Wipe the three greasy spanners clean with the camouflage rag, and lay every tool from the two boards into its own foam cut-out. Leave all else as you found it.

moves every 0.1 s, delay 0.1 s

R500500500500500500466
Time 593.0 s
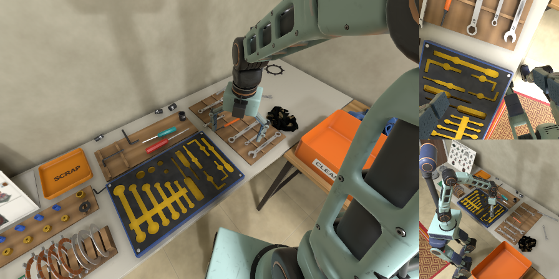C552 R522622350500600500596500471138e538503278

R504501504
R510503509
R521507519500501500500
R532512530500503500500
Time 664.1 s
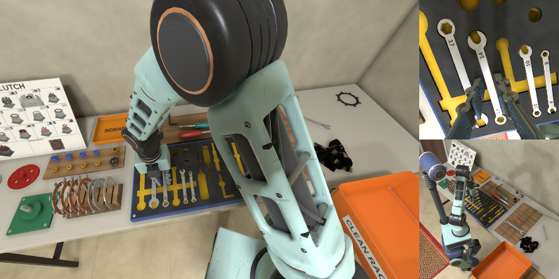C552 R457659326500600500598500519021e502520295

R501499500500500500524
R501493500
R501485501
R506477503
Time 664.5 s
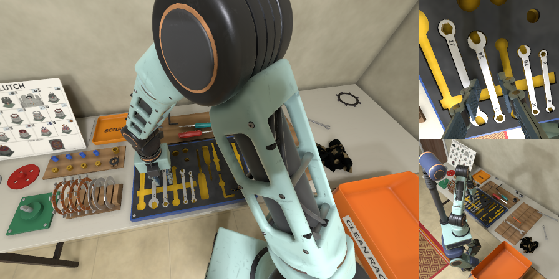C552 R457656326500600500598500519045e504519294

R514474507500498500500
R528481513499493500500
R541491520499488500500
R549498525500482500500
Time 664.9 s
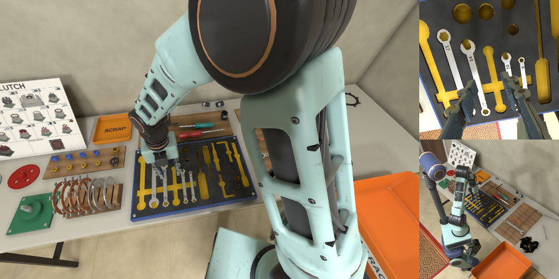C552 R469648331500600500596500528045e514514292

R553499526500476500500
R554499527500473500500
R552499527500472500500
R553500526500472499500
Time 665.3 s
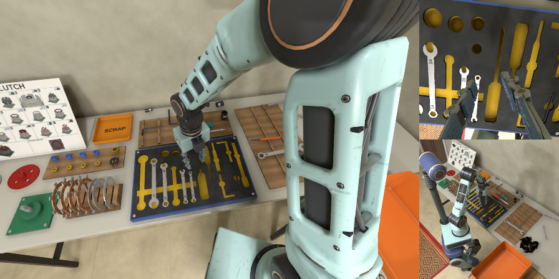C552 R492648343499600500578501563045e529512296

R553500526500472499500
R554499527500472499500
R553499526500472500500
R552500526500472500500
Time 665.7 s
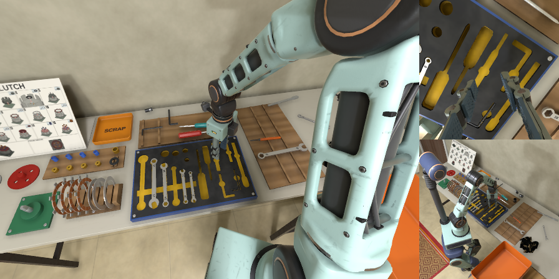C552 R515647355500600499546501589045e543514300

R553500527501472500500
R554499527501472499500
R554499526501472499500
R553499526500474500500
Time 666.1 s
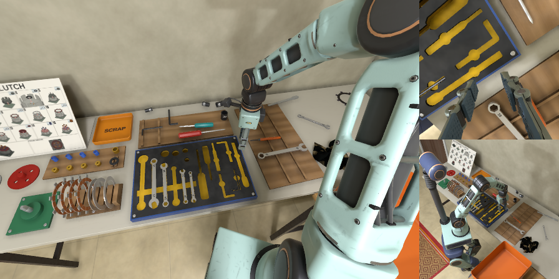C552 R538647366500600500506500600045e557518304

R553500527500478500500
R550500525500485499500
R545499523501491499500
R534499517
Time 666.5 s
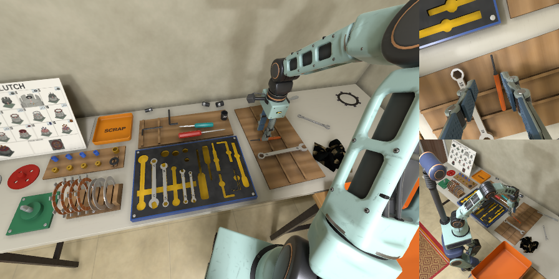C552 R560647377500600500481500598045e570525307

R520500510
R508500505
hold
R500500500500500500500
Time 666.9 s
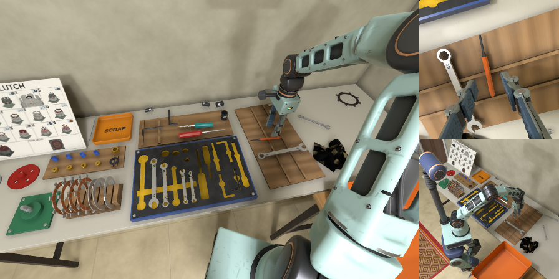C552 R566647380500600500481500598045e572527308

hold
hold
R500507499500501500478
R500514499500502500500
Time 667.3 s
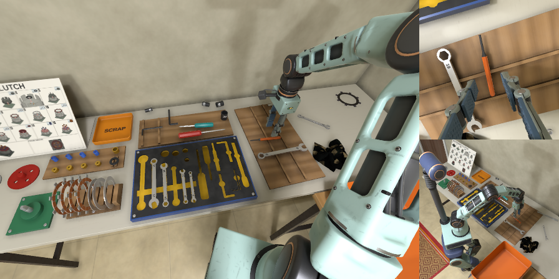C552 R566648380500600500481500598042e572527308

R501522499500504500500
R501525499500505499500
R501522499500504499500
R500517499
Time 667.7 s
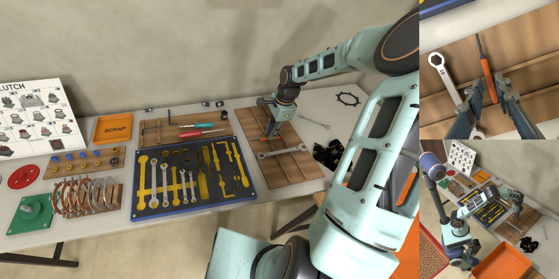C552 R566657380501600500487500599023e572531312

R500512499
R500507500500500500477
hold
hold
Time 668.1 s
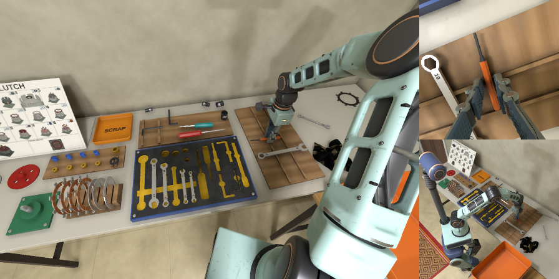C552 R566661380501600500488500599012e573533314

R500500500
hold
hold
R500498500
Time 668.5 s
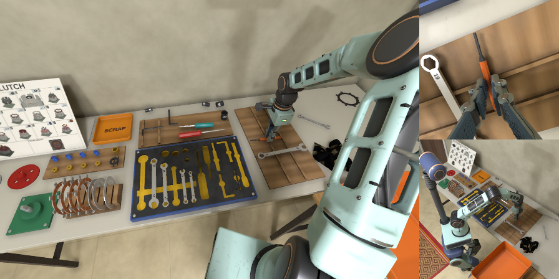C552 R566661380501600500487500599010e573533314

R500491500
R499483500
R494473498500503500500
R488468495500507500500
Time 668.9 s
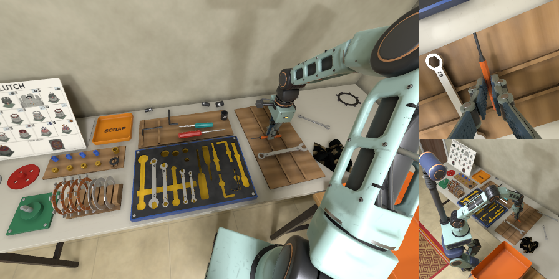C552 R565654379500600500489500599010e571529310

R478477489500515500500
R467489485500523500500
R463497484500528500500
R462499483500530500500
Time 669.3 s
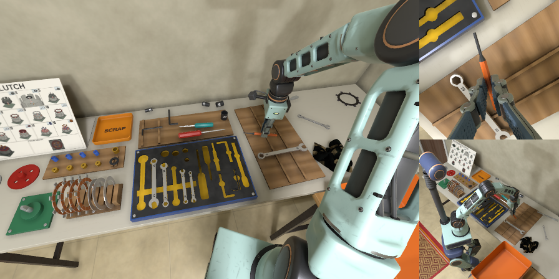C552 R553648374501600501520499598010e562521306

R462500482499532501500
R463500483500532501500
R463500484500531500500
R463499483500530500500
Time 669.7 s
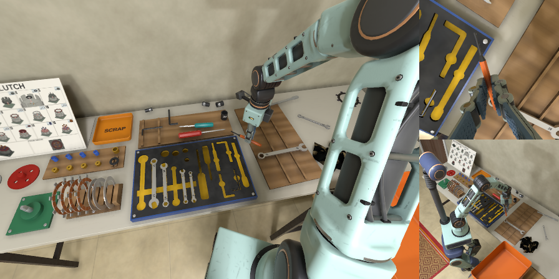C552 R536648366500600501563499578010e550517304

R462499483500531500500
R462500483500532501500
R462500483499530501500
R461501483499529501500
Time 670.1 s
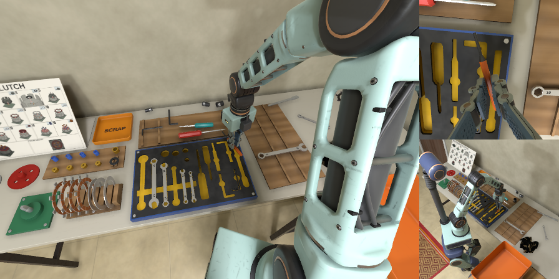C552 R519648358500600500591500541010e538514301

R464507484500522500500
R469514486500514500500
R481518491
R492518497
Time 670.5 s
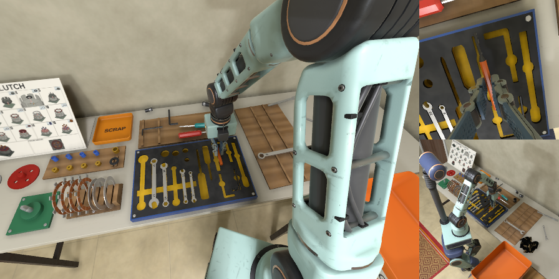C552 R507653353501600500598500519010e530515301

R498511499
R500503500
hold
hold
